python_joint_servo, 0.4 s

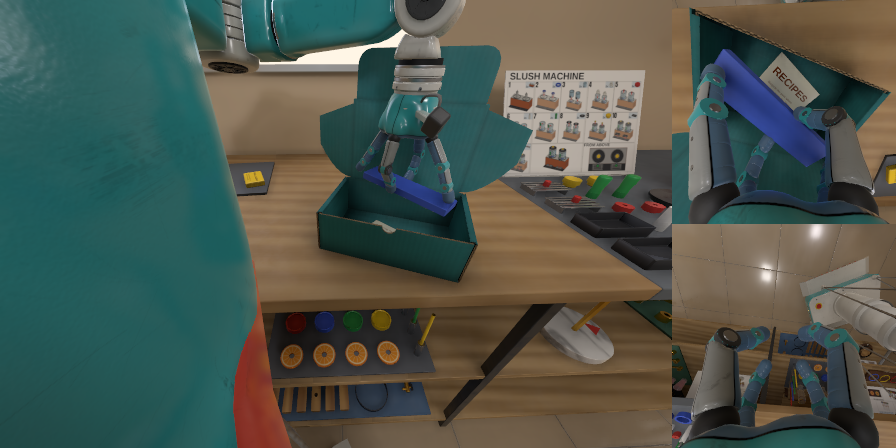R joints 51 61 -52 126 77 -96 -45, 361 -253 928, 0 0 -100, -42 91 0, 46, tips 0 -29 123, 29 0 123, 0 30 123, -30 0 123. L joints 43 67 -43 120 77 -95 71, 383 316 924, 0 0 -100, -97 -25 0, 34, tips 0 23 123, 80 0 120, 0 -24 123, -84 0 118. Torso joints 470. Base. Head 60 35. Camera 121 76 1080, 41 70 -58, 86 -51 0
right.servo_j([0.892, 1.071, -0.903, 2.192, 1.352, -1.672, -0.780])
right.gripper.move(0.046)
right.move_thumb(0.000, -0.029, 0.123)
right.move_index(0.029, 0.000, 0.123)
right.move_middle(0.000, 0.030, 0.123)
right.move_ring(-0.030, 0.000, 0.123)
left.servo_j([0.747, 1.172, -0.750, 2.098, 1.347, -1.653, 1.240])
left.gripper.move(0.034)
left.move_thumb(0.000, 0.023, 0.123)
left.move_index(0.080, 0.000, 0.120)
left.move_middle(0.000, -0.024, 0.123)
left.move_ring(-0.084, 0.000, 0.118)
torso.move(0.470)
base.move(0.000, 0.000, 0.000)
head.move(1.039, 0.619)

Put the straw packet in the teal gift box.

right.move_index(0.030, 0.000, 0.123)
left.servo_j([0.692, 1.142, -0.791, 2.063, 1.264, -1.594, 1.215])
left.gripper.move(0.019)
left.move_thumb(0.000, 0.009, 0.117)
left.move_index(0.079, 0.000, 0.121)
left.move_middle(0.000, -0.005, 0.114)
head.move(1.038, 0.619)
